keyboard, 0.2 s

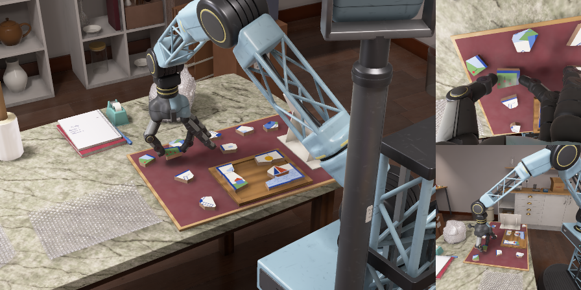R -154 1060 1688, 2 100 1, 96 -2 27, 43, tips 0 -35 176, 30 113 167, 0 32 178, -30 111 168. Base. Camera 1878, -1 53 85, 100 2 0

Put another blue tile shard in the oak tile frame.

> d11 r3 s9 q9 x15 index 0 -3 2
